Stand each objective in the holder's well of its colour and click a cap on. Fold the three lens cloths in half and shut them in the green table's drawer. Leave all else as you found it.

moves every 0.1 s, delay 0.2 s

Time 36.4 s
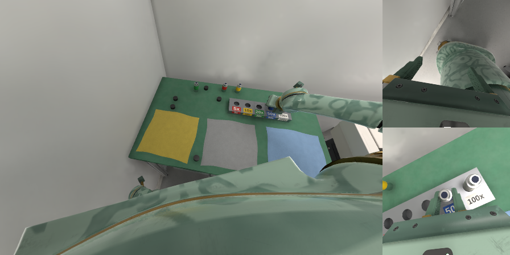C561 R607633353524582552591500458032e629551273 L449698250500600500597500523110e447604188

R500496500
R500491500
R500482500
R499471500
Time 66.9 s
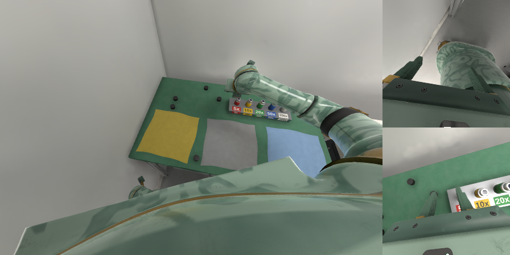C561 R552619368513582555597500476046e602575294 L449698250500600500597500523110e447604188

R486525507
R495524502
R499517500
R500509499
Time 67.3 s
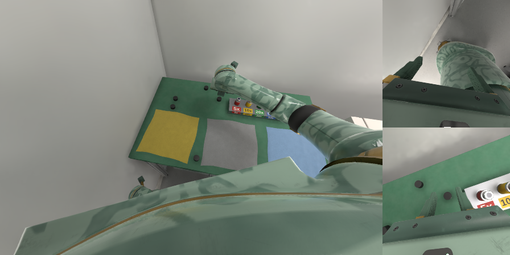C561 R541627374519582553595499468046e587581299 L449698250500600500597500523110e447604188

hold
hold
hold
hold
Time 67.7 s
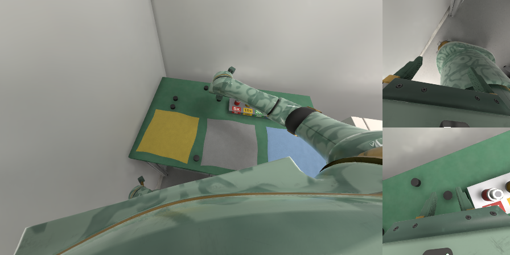C561 R541631374519582554595499468046e586582299 L449698250500600500597500523110e447604188

R501500500
R500501500
R500503500
R500504500501500501500
R500505500
R500505499
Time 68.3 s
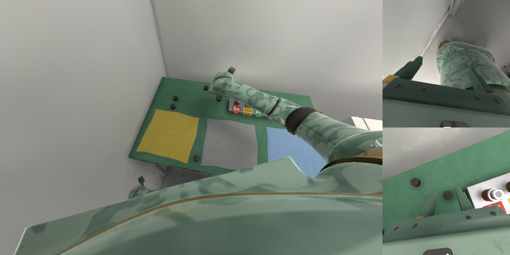C561 R541632374519582554595499468046e586582299 L449698250500600500597500523110e447604188

R499505499
R500505500
R500505500
R500505500
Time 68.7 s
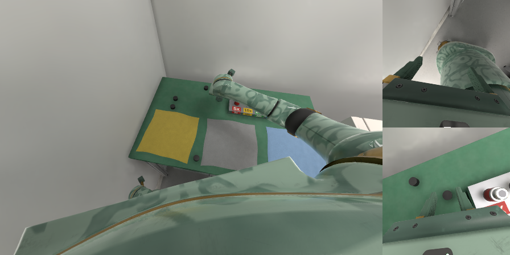C561 R541634374518582554595500468046e586583298 L449698250500600500597500523110e447604188

R499505500
R500505500
R500505500
R500505500
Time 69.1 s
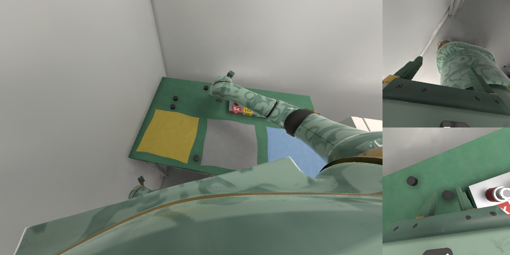C561 R541637374518582554595500468046e586583298 L449698250500600500597500523110e447604188

R500505499
R500505499
R500505500
R500505500
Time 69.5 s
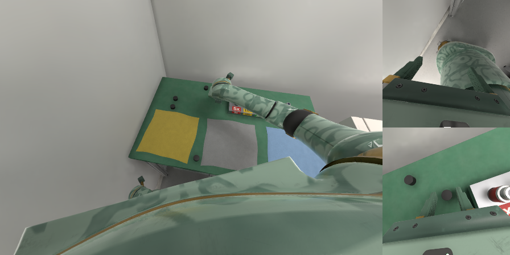C561 R541639374518582554595500468046e585584298 L449698250500600500597500523110e447604188

R500505500
R500505499
R500505499
R500504499
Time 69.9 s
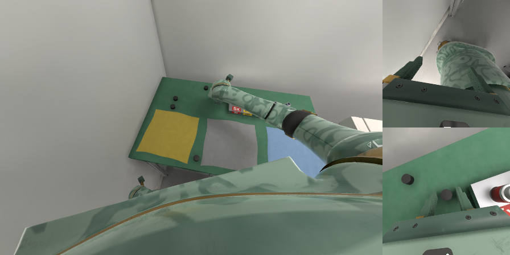C561 R541641374518582554595500468046e585584297 L449698250500600500597500523110e447604188

R500500500
hold
hold
hold
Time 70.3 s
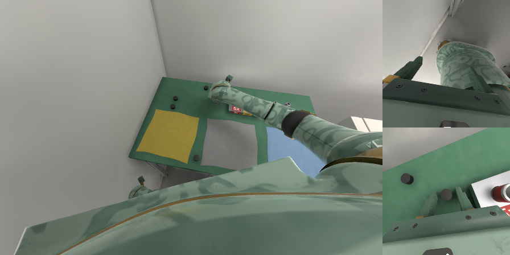C561 R541642375518582555595500468046e585585298 L449698250500600500597500523110e447604188

hold
hold
R500499499
R500498499
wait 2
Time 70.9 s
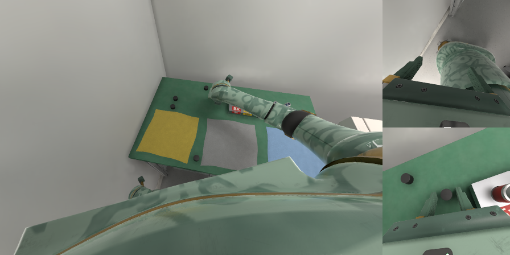C561 R541642374518582554595500468046e585585297 L449698250500600500597500523110e447604188

R500499500
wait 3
R500500500500500500460
R500500500500500500460
R500499500500500500466
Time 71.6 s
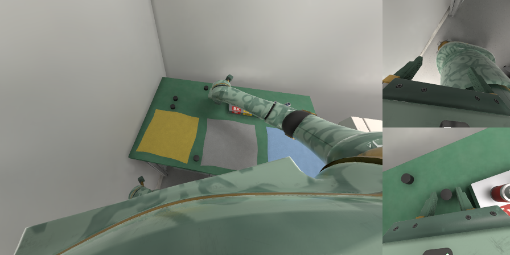C561 R541641374518582554595500468046e585584297 L449698250500600500597500523110e447604188

hold
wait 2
R500495500
R500490500
R500480500
